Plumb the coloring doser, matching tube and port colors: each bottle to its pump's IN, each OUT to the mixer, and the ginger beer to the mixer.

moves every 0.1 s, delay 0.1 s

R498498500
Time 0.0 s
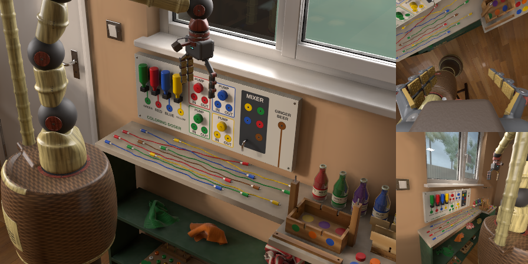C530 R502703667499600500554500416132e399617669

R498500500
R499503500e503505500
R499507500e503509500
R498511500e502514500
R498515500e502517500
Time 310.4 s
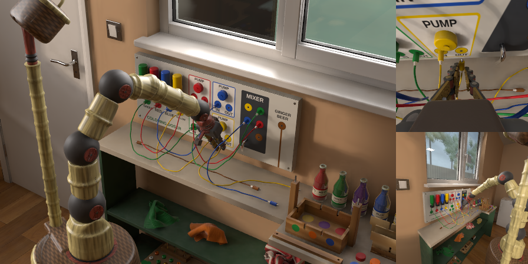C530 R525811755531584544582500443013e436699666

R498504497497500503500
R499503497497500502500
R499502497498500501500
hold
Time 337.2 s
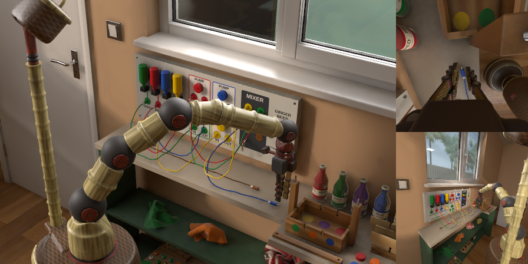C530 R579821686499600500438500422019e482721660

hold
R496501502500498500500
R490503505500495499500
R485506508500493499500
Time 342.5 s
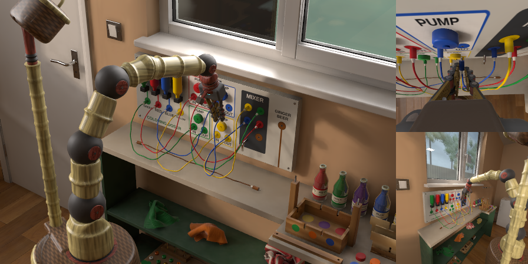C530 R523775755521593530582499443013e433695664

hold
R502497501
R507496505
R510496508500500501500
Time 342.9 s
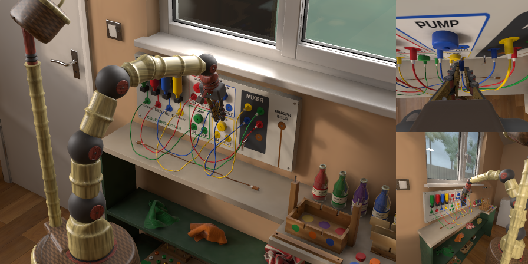C530 R525775756521593529582499443013e434695665

R509495508
R505495507
R502494505
R502496503
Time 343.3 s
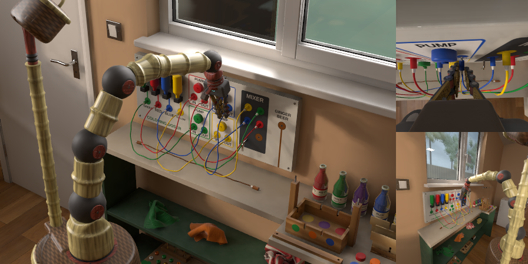C530 R528774760520594529582500443013e437697669

R504496503
R504494503503500498500
R502492501507500495500
R499490499510500493500
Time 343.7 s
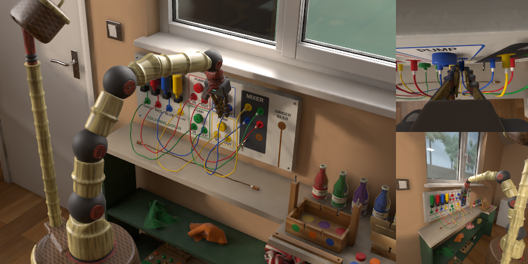C530 R528774761522592532582500443013e436696667

R499487498512500491500
R500487499513500491500
R500490500512500492500
R500495500508500494500
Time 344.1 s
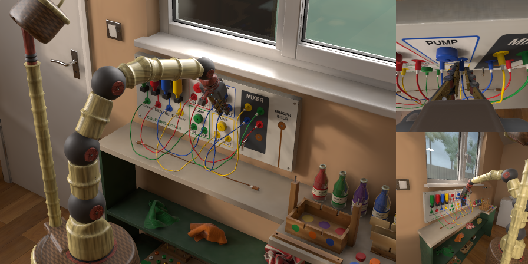C530 R528770760532582547582500443013e429694660

R500499499
R500501499
hold
hold
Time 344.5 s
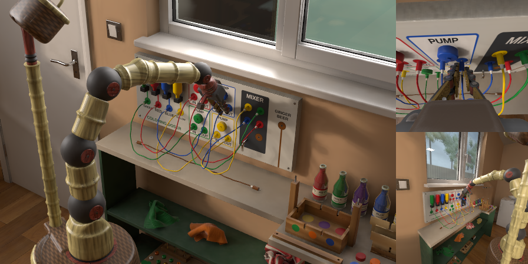C530 R528771760534580549582500443013e427693658

hold
hold
R500500499500500500493
R500500499500500500493
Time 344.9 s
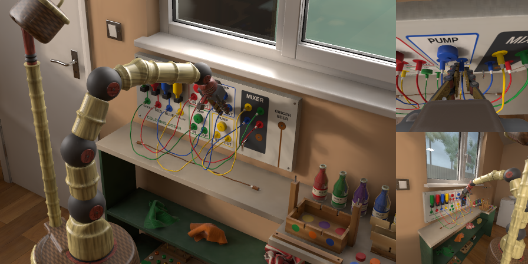C530 R528771760534580549582500443013e427693658

R500499499500500500493
Re505497504
hold
hold
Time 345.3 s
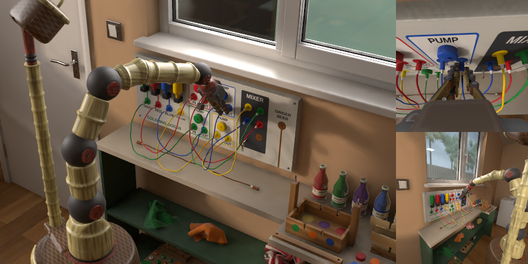C530 R528771760534580549582500443012e427693658

hold
hold
hold
R501500500502499498500
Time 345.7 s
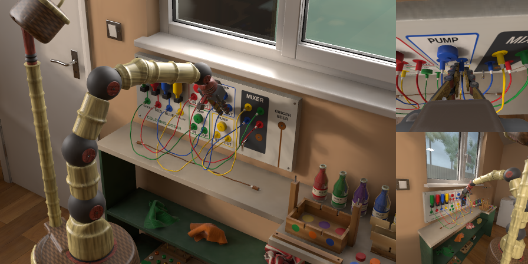C530 R528771760534580549582500443012e427693658

R502500500503498497500
R503499501503498499500
R503498503502499501500
R505498505
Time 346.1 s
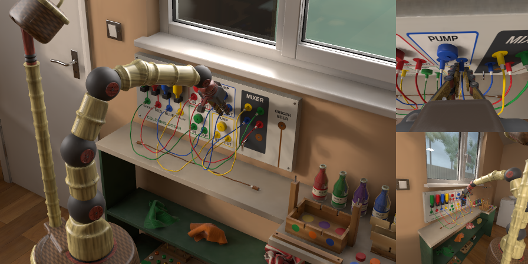C530 R528771760534578553584501445012e428693658

R506499507501501501500
R507499509503501501500
R508499510504500501500
R509500512504500502500
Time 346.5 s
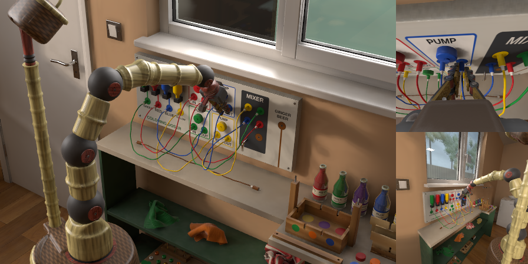C530 R529771761531578554584505446012e430694659

R509499511505501502500
R509500512505501502500
R509499511505501502500
R506499506
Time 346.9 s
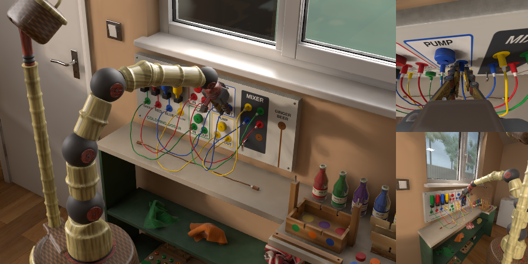C530 R529771761527577558583512446012e432694660

R502500502
R501499500
R500499499
hold
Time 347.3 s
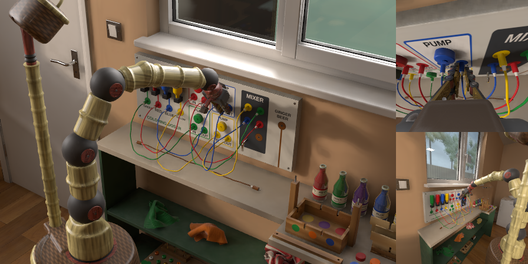C530 R529771761527576559583512446012e430694658

hold
R500499499501500499510
R500499499501500499507
hold
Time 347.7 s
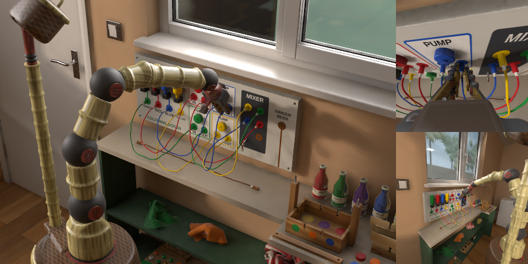C530 R529771761528576559583512446012e430694658

hold
hold
R500499499500500500500
hold
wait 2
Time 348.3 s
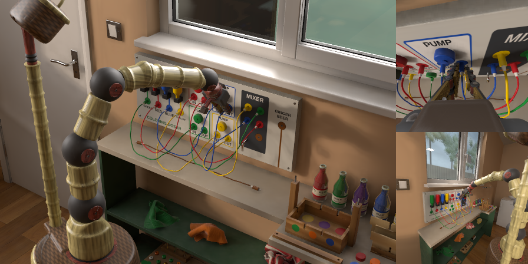C530 R529771761528576559583512446019e430694658

hold
R497495494
R493490486
R492482475499502501500
